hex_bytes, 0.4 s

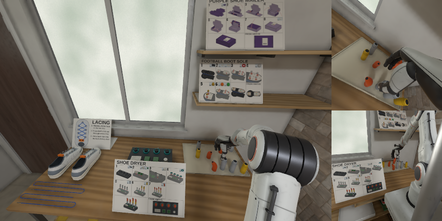R 400 689 648, 0 100 -1, 5 1 100, 67, tips 22 22 177, 34 110 178, 9 110 178, -14 57 94, -30 55 85. Base. Camera 854, 0 46 89, 100 0 0

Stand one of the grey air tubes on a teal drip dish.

5FD7898B7800804792825800800800800800800800800800800800800800800800800800800
